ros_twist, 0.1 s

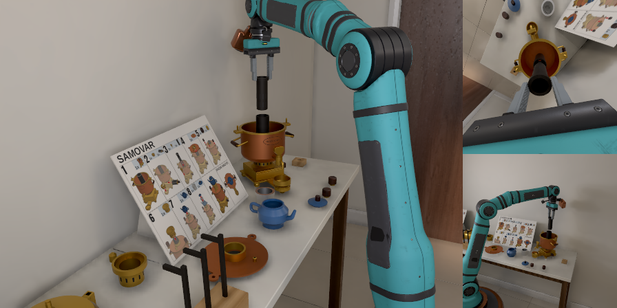R 680 -335 369, 0 0 -100, 49 87 0, 44. Camera -110 721 564, 63 -70 -33, -76 -65 -4

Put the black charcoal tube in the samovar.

twist: {linear: {x: 0.004, y: -0.001, z: -0.018}, angular: {x: 0.00, y: 0.00, z: 0.00}}
gripper: {position: 0.040}
